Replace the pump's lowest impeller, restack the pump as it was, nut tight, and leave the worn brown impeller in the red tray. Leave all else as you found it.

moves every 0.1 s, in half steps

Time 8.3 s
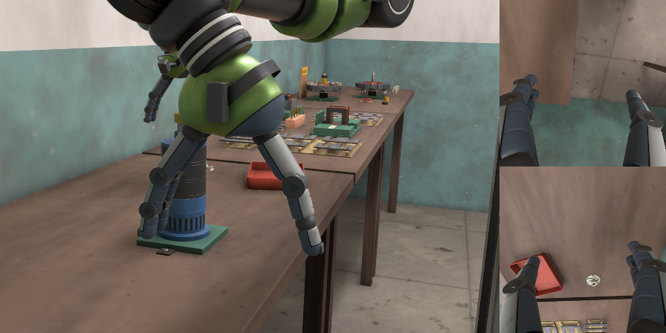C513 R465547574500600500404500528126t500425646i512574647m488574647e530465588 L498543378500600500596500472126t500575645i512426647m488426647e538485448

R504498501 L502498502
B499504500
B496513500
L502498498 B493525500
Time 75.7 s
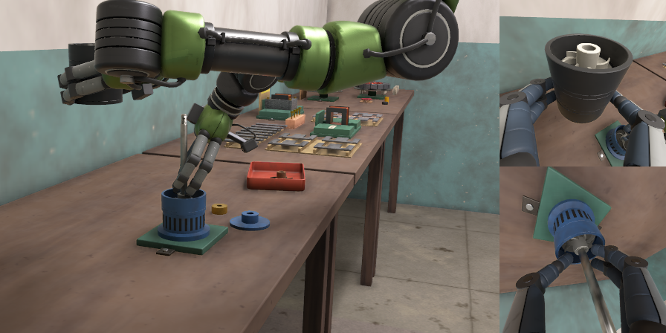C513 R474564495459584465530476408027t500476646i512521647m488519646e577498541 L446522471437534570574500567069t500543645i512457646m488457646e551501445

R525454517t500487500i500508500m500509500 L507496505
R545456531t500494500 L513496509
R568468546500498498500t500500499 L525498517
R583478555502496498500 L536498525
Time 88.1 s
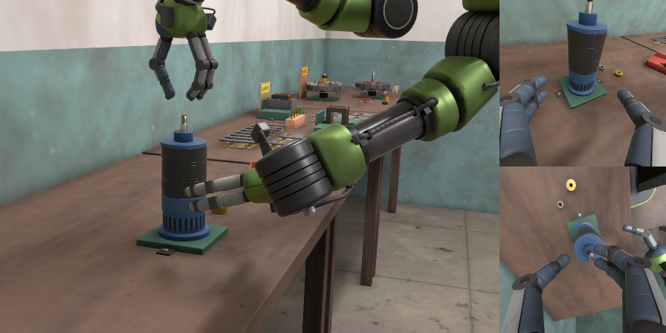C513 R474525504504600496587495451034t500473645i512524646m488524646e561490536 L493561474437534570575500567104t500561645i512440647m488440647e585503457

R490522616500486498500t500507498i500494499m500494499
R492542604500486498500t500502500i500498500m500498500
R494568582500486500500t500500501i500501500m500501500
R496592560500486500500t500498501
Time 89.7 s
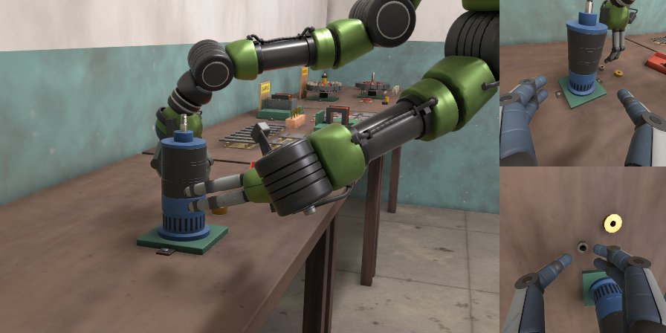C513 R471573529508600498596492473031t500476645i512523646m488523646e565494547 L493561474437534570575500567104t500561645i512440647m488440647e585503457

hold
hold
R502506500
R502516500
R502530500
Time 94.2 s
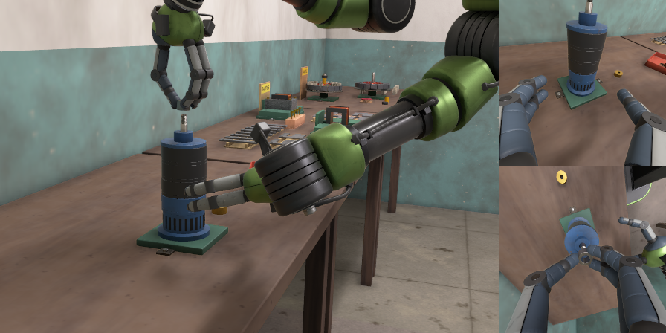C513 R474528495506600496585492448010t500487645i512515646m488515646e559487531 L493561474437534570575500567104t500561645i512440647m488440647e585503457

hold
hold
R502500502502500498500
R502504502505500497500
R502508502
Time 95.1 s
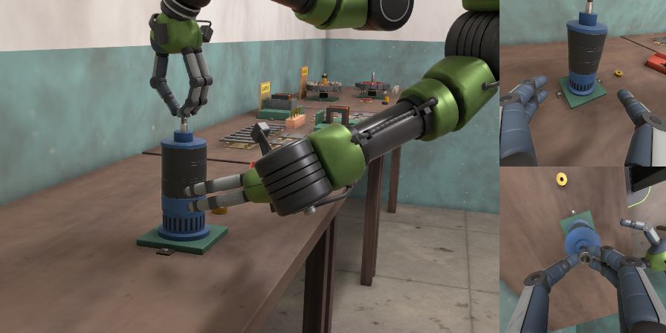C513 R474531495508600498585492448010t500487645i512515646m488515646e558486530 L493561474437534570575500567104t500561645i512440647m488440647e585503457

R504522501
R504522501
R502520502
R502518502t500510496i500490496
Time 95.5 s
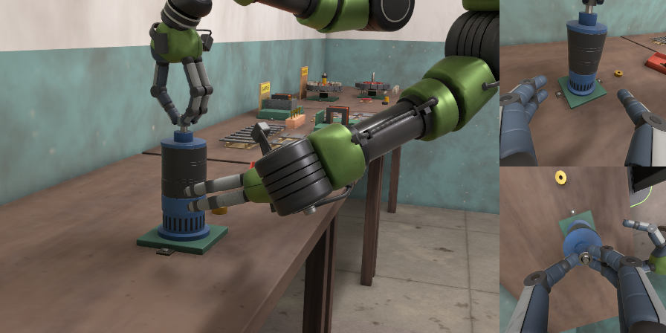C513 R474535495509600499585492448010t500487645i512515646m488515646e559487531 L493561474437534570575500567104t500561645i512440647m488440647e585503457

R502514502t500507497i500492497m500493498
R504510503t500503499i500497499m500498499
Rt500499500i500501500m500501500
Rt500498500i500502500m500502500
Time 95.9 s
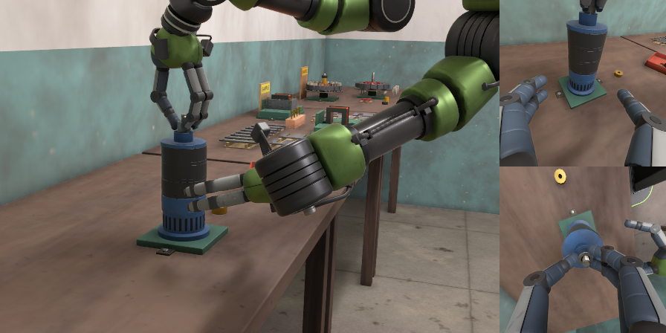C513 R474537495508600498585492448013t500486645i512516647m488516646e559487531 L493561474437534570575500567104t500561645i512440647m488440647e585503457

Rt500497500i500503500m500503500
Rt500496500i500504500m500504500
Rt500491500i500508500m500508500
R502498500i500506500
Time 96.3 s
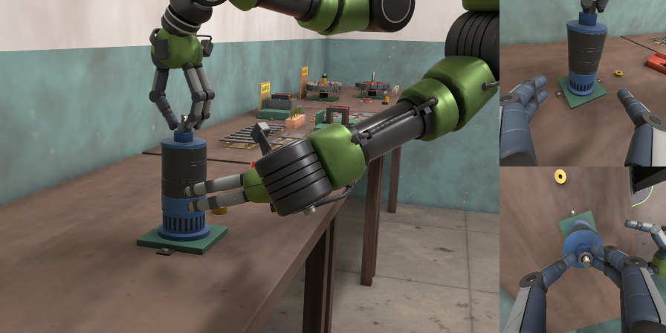C513 R474537495508600499585492448024t500480645i512521647m488521646e559487531 L493561474437534570575500567104t500561645i512440647m488440647e585503457

Rm500504500
R502496500i500501500m500501500
R502488500
R504476501
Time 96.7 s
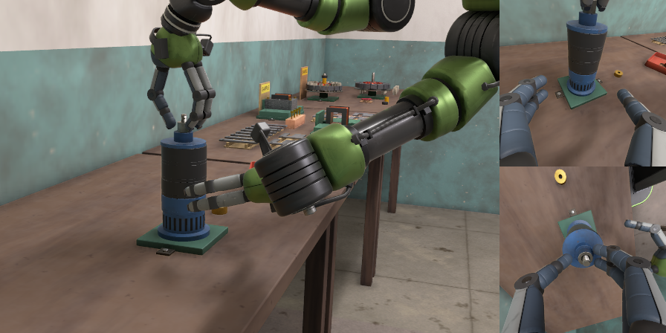C513 R474536495508600499585492448031t500476645i512523647m488524646e559487531 L493561474437534570575500567104t500561645i512440647m488440647e585503457

R504452503
R505434507t500495500i500505500m500504500
R511432527500502500500
R519444551500506500500m500504500
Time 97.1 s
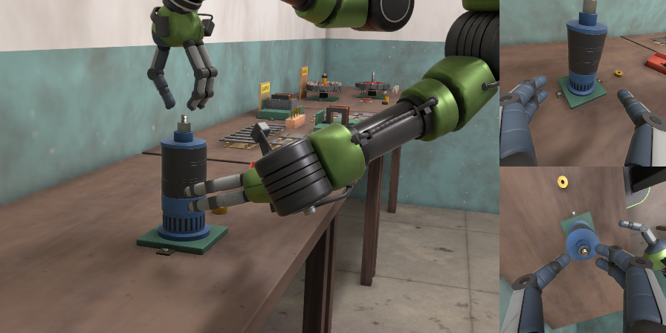C513 R475527497508600498585492448038t500472645i512527647m488527646e558487531 L493561474437534570575500567104t500561645i512440647m488440647e585503457

R531468583500510502500
R538492609500512502500
R542516620500514502500
R543536616500514502500
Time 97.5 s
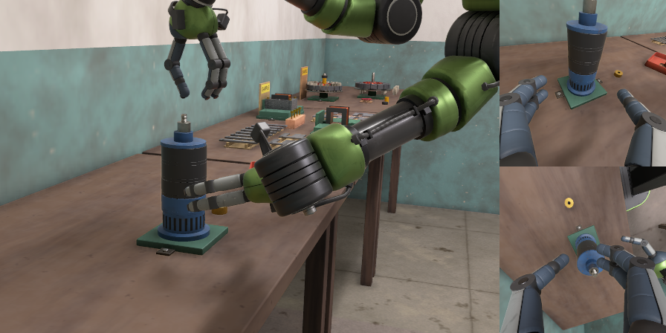C513 R479526510507600498582493443040t500471645i512528647m488528646e564492538 L493561474437534570575500567104t500561645i512440647m488440647e585503457

R536562597502514502500
R532586578502514502500
R525610560502514502500
R521626549500514502500
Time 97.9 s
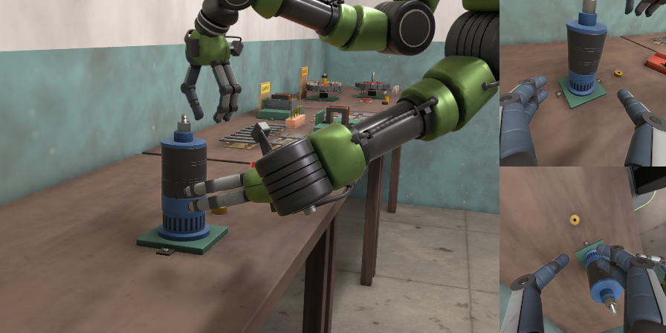C513 R484537524506600497577494437040t500471645i512528647m488528646e573497546 L493561474437534570575500567104t500561645i512440647m488440647e585503457

R518634542500514502500
R517636540499514504500
R517634538501512504500
R515626536501512504500
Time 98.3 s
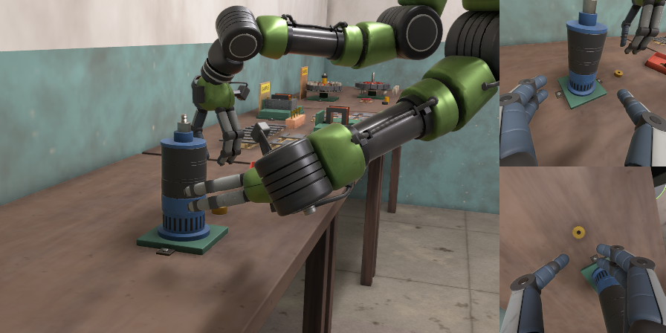C513 R486561531504600497572495431040t500471645i512528647m488528646e578499549 L493561474437534570575500567104t500561645i512440647m488440647e585503457

R515602527
R510572520500506502500
R508542512500504502500
R505520507
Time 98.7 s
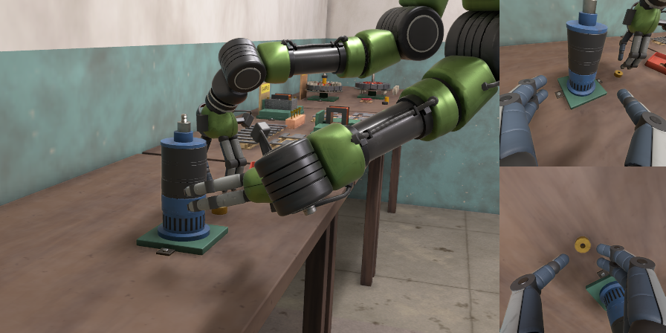C513 R488573534503600497570495428040t500471645i512528647m488528646e579500550 L493561474437534570575500567104t500561645i512440647m488440647e585503457

R504508503
hold
hold
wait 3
R502506500
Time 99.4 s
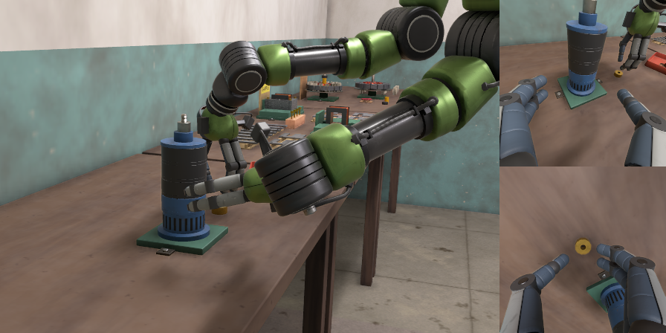C513 R488573534503600497569496428040t500471645i512528647m488528646e579500550 L493561474437534570575500567104t500561645i512440647m488440647e585503457

R502516500
R502530500
R500540500
R502542500
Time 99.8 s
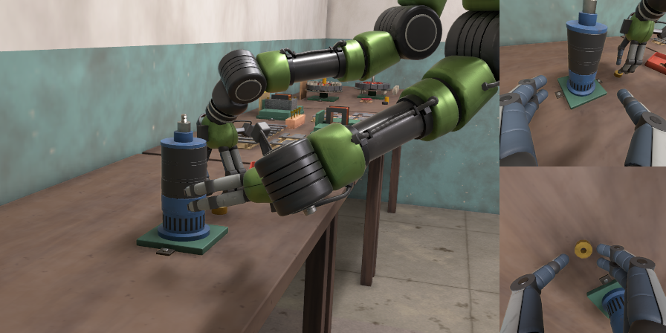C513 R487578534503600497569496428040t500471645i512528647m488528646e578499549 L493561474437534570575500567104t500561645i512440647m488440647e585503457

R502540500t500503500i500496500m500496500
R502530500t500504500i500495500m500495500
R502522500i500495500
R502514500t500504500i500495500m500495500
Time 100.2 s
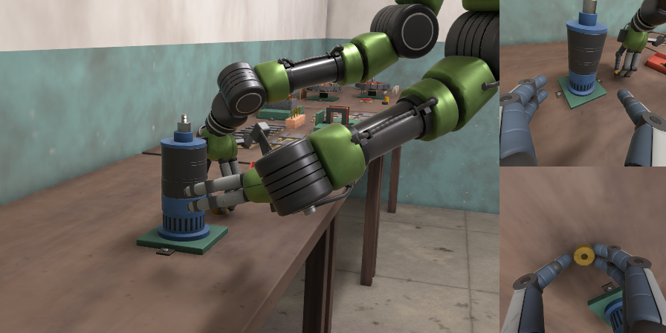C513 R488583534503600497569496428032t500474645i512524647m488524646e576499549 L493561474437534570575500567104t500561645i512440647m488440647e585503457

Rt500504500i500495500m500495500
Ri500495500
Rt500504501i500499500m500495500
Rt500501501i500501500m500495500
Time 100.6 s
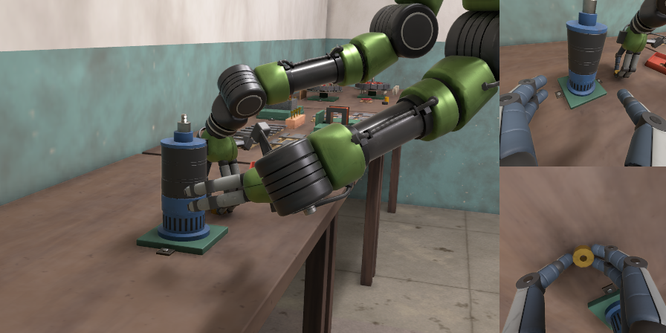C513 R488584534503600497569496428026t500478646i512521647m488520647e576499549 L493561474437534570575500567104t500561645i512440647m488440647e585503457

Rt500499500i500499500m500499500
Rt500507497i500493498m500495498
Rt500514494i500487496m500490496
Rt500516494i500486496m500488496
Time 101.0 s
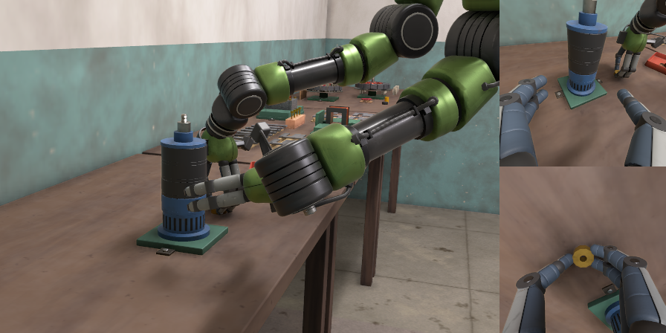C513 R488584534503600497569496428023t500479644i512519646m488518646e576499549 L493561474437534570575500567104t500561645i512440647m488440647e585503457

Rt500516494i500487496m500488496
R502492500
R502482500t500516494i500487495
R502460500i500486495m500487495
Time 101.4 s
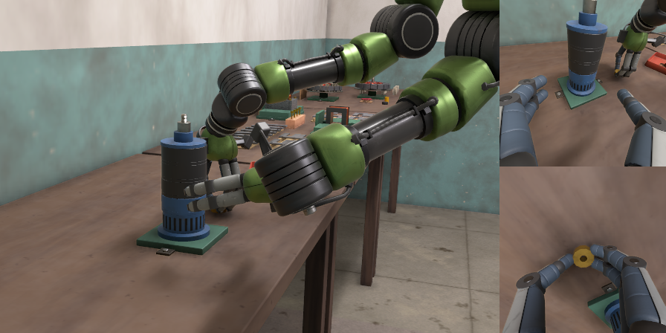C513 R488583534503600497569496428022t500480644i512519646m488518646e576499549 L493561474437534570575500567104t500561645i512440647m488440647e585503457

R502434500500498500500
R499410496500492500500t500517494
R498396489500484500500i500485495
R496390481500474500500
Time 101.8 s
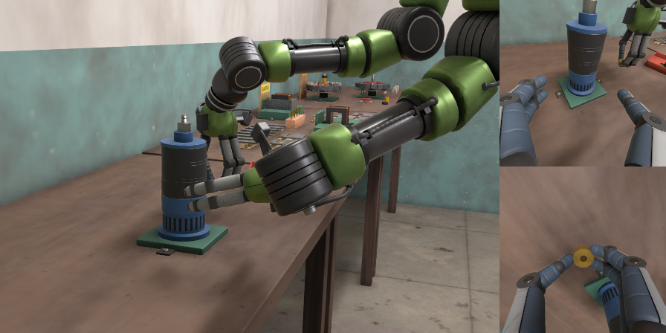C513 R487569533503600497573496431022t500480644i512519646m488518646e579500550 L493561474437534570575500567104t500561645i512440647m488440647e585503457

R494388476500464500500
R493390472500456500500
R492390470500452500500
R490390467500452500500
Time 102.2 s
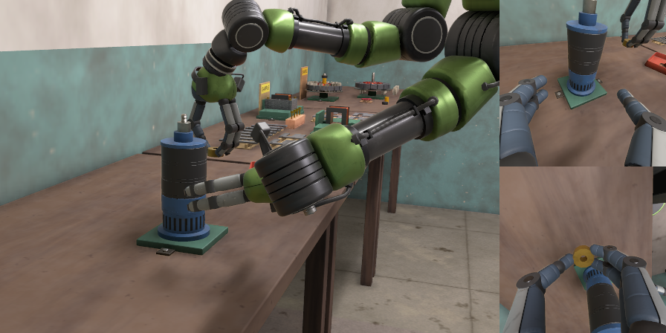C513 R486552529504600498586496450022t500480644i512519646m488518646e581500550 L493561474437534570575500567104t500561645i512440647m488440647e585503457

R490388467500452500500
R490392466500452500500
R489396461500452500500
R485406452500454500500
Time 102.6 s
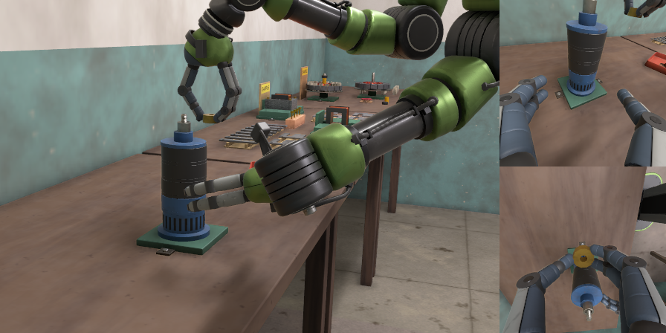C513 R484536523504600499596496474022t500480644i512519647m488518646e578499548 L493561474437534570575500567104t500561645i512440647m488440647e585503457

R481422439500456500500
R476440424500458500500
R473458409498462500500
R469470400498464500500
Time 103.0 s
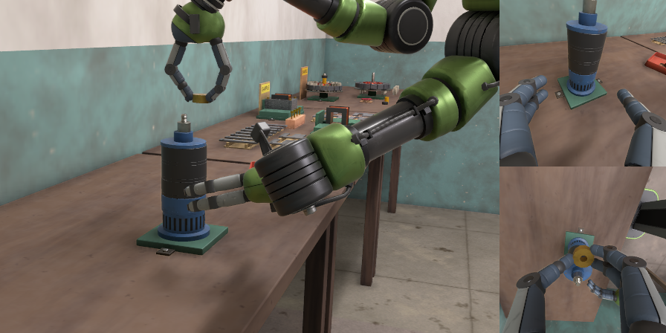C513 R480527511504600500600496496022t500480644i512519647m488518646e571496544 L493561474437534570575500567104t500561645i512440647m488440647e585503457

R469480396498466500500
R471490407500470500500
R480502427500478500500
R487512453500486500500
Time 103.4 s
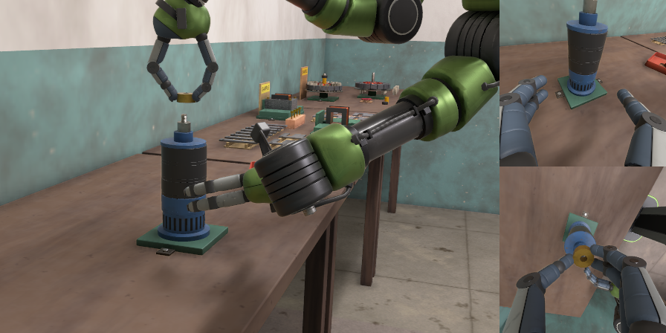C513 R475525498505600501599495510022t500480644i512519647m488518646e564492537 L493561474437534570575500567104t500561645i512440647m488440647e585503457

R495518475
R500516490
R502510498498498502500
hold
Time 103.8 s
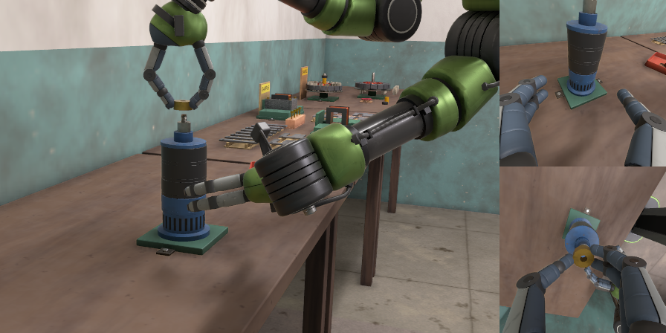C513 R474528495505600501599495513022t500480644i512519647m488518646e564491536 L493561474437534570575500567104t500561645i512440647m488440647e585503457

hold
hold
R502500500500500500500
R504502501
R504506501
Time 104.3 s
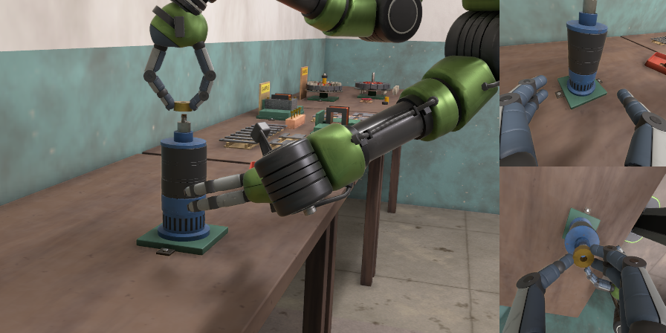C513 R474529495505600501599495514022t500480644i512519647m488518646e564491536 L493561474437534570575500567104t500561645i512440647m488440647e585503457

R504508501
R504510501
R502510500
hold
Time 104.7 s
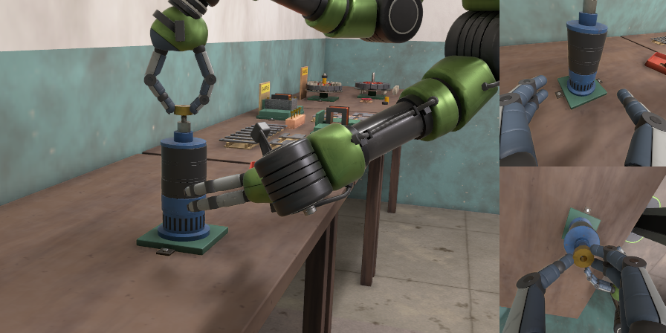C513 R475530495505600501599495514022t500480644i512519647m488518646e564492536 L493561474437534570575500567104t500561645i512440647m488440647e585503457

hold
R502500502502500500500
hold
hold
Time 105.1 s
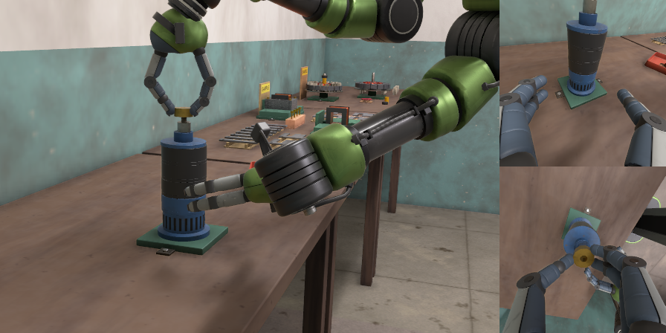C513 R475531494505600501599495514022t500480644i512519647m488518646e564492536 L493561474437534570575500567104t500561645i512440647m488440647e585503457

R504498503500500500500
hold
R502500502
R502504502
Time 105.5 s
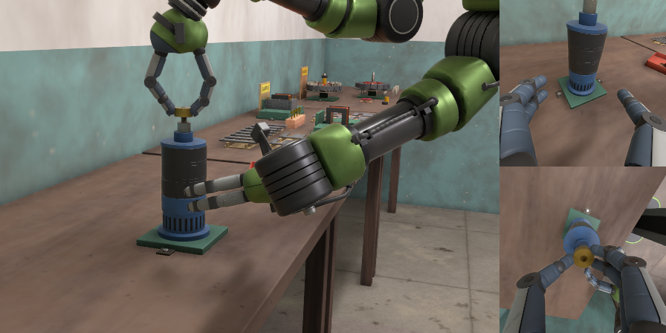C513 R475531495505600501599495514022t500480644i512519647m488518646e564492536 L493561474437534570575500567104t500561645i512440647m488440647e585503457

R502506502
R504506503500506500500
R504504503500540500500
R502502502500580500500
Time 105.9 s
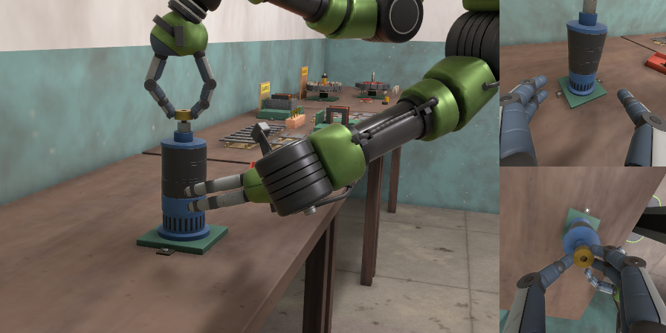C513 R475532494505600501599495509022t500480644i512519647m488518646e564491536 L493561474437534570575500567104t500561645i512440647m488440647e585503457

R502500502500610500500
R502500502500626500500
R502500502502632500500
R502500502502626502500t500512496i500488496m500489496
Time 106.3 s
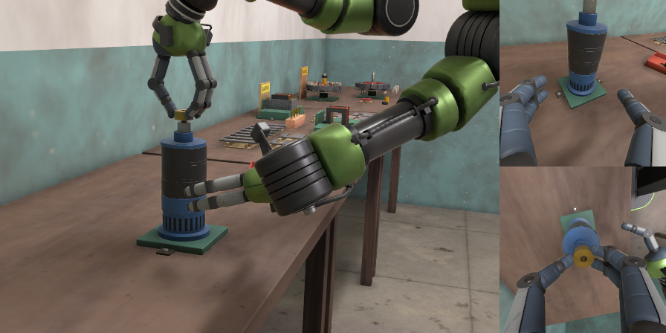C513 R475532495506600497586494450022t500480644i512519647m488518646e560488531 L493561474437534570575500567104t500561645i512440647m488440647e585503457

R502500502502594502500t500504499i500496499m500496499
Rt500499500i500501500m500501500
Rt500498500i500502500m500502500
R502498502500508500500t500497500i500503500m500503500
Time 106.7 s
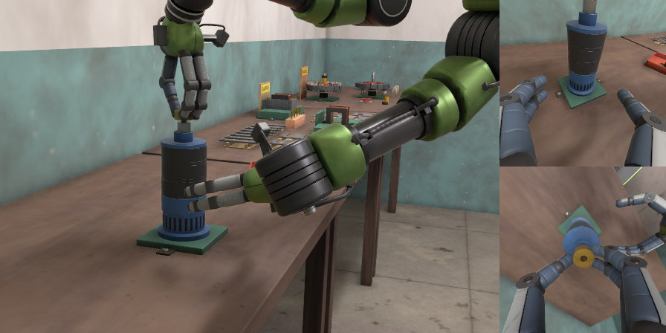C513 R475532495503600496559495420025t500478645i512521647m488520646e556484528 L493561474437534570575500567104t500561645i512440647m488440647e585503457

Rt500496500i500504500m500504500
R502498500t500493501i500508500m500508500
Rt500495501
Ri500505500
